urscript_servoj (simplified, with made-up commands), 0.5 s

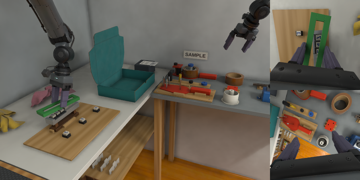R joints 46 27 -49 73 -66 -31 -93, 593 -131 269, 26 31 -91, 36 -91 -21, 94. L joints -18 74 -27 79 -58 -18 56, 142 628 132, -29 13 -95, 42 91 0, 51. Torso joints 702. Base. Camera -627 100 593, 88 22 -43, 22 -97 -4
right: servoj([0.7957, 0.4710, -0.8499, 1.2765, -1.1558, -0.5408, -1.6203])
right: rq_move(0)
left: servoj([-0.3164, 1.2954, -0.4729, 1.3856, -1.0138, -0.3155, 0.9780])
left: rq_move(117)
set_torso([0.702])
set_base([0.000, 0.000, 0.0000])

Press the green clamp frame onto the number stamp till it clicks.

left: servoj([-0.0545, 1.1254, -0.4873, 1.0762, -1.1718, -0.3494, 0.9740])
left: rq_move(144)
set_base([0.000, 0.000, 0.0001])
